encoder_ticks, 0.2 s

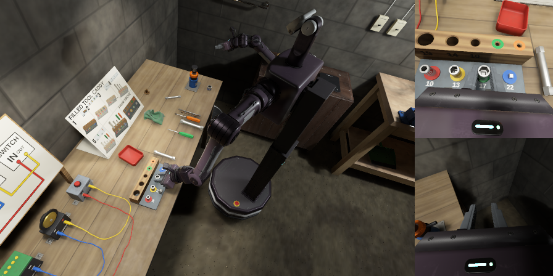R joints 18 34 -4 107 -45 -53 -116, 643 -280 221, 83 3 -56, 3 -100 -1, 30. L joints 16 107 -101 99 40 -9 -72, 269 645 40, 69 28 -67, 38 -93 0, 23. Torso joints 796. Base. Camera -160 976 1100, 31 -52 -79, -76 -64 13
2251,2436,2007,3265,1540,1446,723,30,2225,3266,902,3176,2506,1951,1228,23,796,0,0,2048

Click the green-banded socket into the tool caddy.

2251,2436,2006,3265,1541,1445,723,30,2224,3267,901,3177,2505,1951,1228,38,796,0,0,2048
